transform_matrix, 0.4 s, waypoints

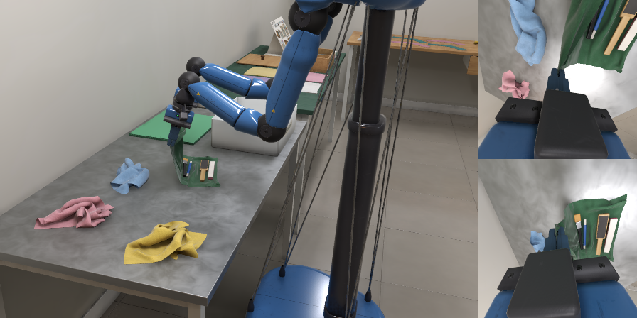R 593 -69 965, 27 7 -96, -93 -25 -28, 5. L 529 169 965, 27 7 -96, -93 -25 -28, 2. Base. Camera -140 1739 1612, 24 -89 -38, -96 -27 4
right matrix: 0.260 -0.928 0.267 0.593 -0.966 -0.249 0.074 -0.069 -0.002 -0.277 -0.961 0.965; gripper: 0.005
left matrix: 0.263 -0.927 0.267 0.529 -0.965 -0.253 0.070 0.169 0.003 -0.275 -0.961 0.965; gripper: 0.002
base: 0.000 0.000 0.000

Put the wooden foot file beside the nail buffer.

right matrix: 0.261 -0.875 0.407 0.501 -0.965 -0.236 0.111 -0.095 -0.001 -0.422 -0.907 1.008; gripper: 0.000
left matrix: 0.262 -0.875 0.407 0.435 -0.965 -0.237 0.111 0.143 0.000 -0.422 -0.906 1.007; gripper: 0.000
